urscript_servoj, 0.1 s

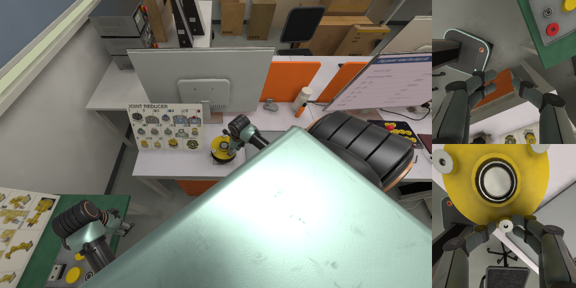R joints -13 23 106 21 -91 82, 350 -350 142, 1 -3 -100, 25 -97 3, 25, tips 0 -21 145, 12 20 146, -12 22 147. L joints -11 -3 120 -3 -108 -161, 346 229 209, 0 0 -100, 94 34 0, 24, tips 0 21 145, 12 -19 147, -12 -20 146. Torso joints 892. Base. Camera 105 -41 886, 39 -30 -87, -60 -80 0
servoj([-0.2324, 0.4080, 1.8436, 0.3643, -1.5857, 1.4245]) # right
rq_move(205) # right
set_thumb([0.000, -0.021, 0.145]) # right
set_index([0.012, 0.020, 0.146]) # right
set_middle([-0.012, 0.022, 0.147]) # right
servoj([-0.2000, -0.0459, 2.0938, -0.0510, -1.8927, -2.8181]) # left
rq_move(207) # left
set_thumb([0.000, 0.021, 0.145]) # left
set_index([0.012, -0.019, 0.147]) # left
set_middle([-0.012, -0.020, 0.146]) # left
set_torso([0.892])
set_base([0.000, 0.000, 0.0000])

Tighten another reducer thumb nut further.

servoj([-0.2410, 0.4346, 1.8818, 0.3915, -1.6017, 1.1575]) # right
rq_move(197) # right
set_thumb([0.000, -0.023, 0.145]) # right
set_index([0.012, 0.022, 0.146]) # right
set_middle([-0.012, 0.023, 0.147]) # right
servoj([-0.2007, -0.0461, 2.0947, -0.0513, -1.8927, -2.8183]) # left
set_middle([-0.012, -0.020, 0.147]) # left
set_base([0.000, 0.000, 0.0003])
